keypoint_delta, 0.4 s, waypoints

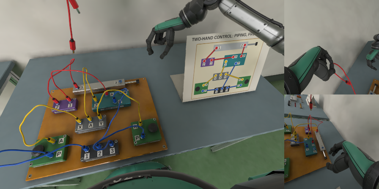R 62 288 406, -19 95 -25, -86 -4 50, 31, tips 15 24 124, 24 69 125, 6 70 125, -10 40 66, -21 39 60. L -162 -33 351, 22 86 45, -33 50 -80, 0, tips 17 -38 107, 19 -51 108, 6 -45 63, -10 -43 56, -22 -42 51. Base. Head -11 49. Camera 1316, 2 81 58, 100 -2 0

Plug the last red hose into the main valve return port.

R450540500504500498496500502t500500500m499501500r500500501l501500500 L545552508507499502513493506t501493496i501506496m500501501r500500500l501500500 B500500500
